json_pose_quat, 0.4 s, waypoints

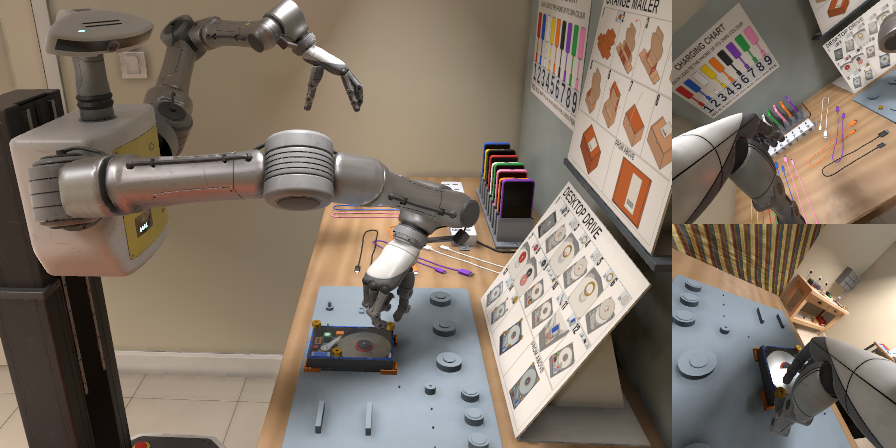R 601 -125 50, -3 -2 -100, -65 -76 4, 12, tips 16 31 122, 18 71 124, 7 47 79, -11 43 70. L 451 419 336, 0 0 -100, -100 0 0, 104, tips 9 10 133, 25 -112 135, 6 -113 135, -11 -113 131. Base. Camera 605 -1133 662, -9 92 -38, 100 9 -2
{"right": {"position": [0.601, -0.125, 0.050], "rotation": [0.017, 0.937, -0.349, -0.011], "gripper": 0.012, "thumb": [0.016, 0.031, 0.122], "index": [0.018, 0.071, 0.124], "middle": [0.007, 0.047, 0.079], "ring": [-0.011, 0.043, 0.070]}, "left": {"position": [0.451, 0.419, 0.336], "rotation": [0.001, -0.707, 0.707, -0.002], "gripper": 0.104, "thumb": [0.009, 0.010, 0.133], "index": [0.025, -0.112, 0.135], "middle": [0.006, -0.113, 0.135], "ring": [-0.011, -0.113, 0.131]}, "base": [0.000, 0.000, 0.000]}

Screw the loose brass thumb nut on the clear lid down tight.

{"right": {"position": [0.600, -0.124, 0.050], "rotation": [0.019, 0.937, -0.350, -0.010], "gripper": 0.005, "thumb": [0.017, 0.036, 0.122], "index": [0.019, 0.065, 0.124], "middle": [0.007, 0.047, 0.080], "ring": [-0.011, 0.043, 0.071]}}
